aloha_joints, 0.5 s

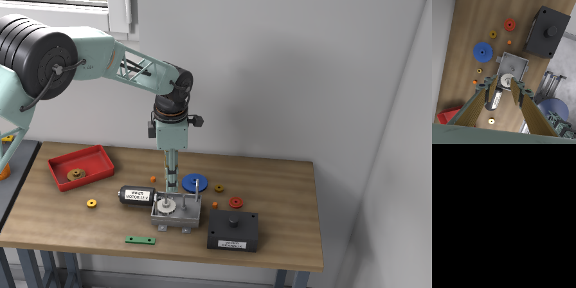R joints 30 51 79 0 50 50, 832 -460 127, 0 0 -100, -98 -18 0, 42. Torso joints 143. Camera -290 -601 1237, 76 1 -65, 6 -100 5
[0.522, 0.884, 1.375, 0.003, 0.879, 0.868, 0.24, 0.143]

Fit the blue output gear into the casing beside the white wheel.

[0.520, 1.090, 0.990, 0.005, 1.065, 1.010, 0.24, 0.143]
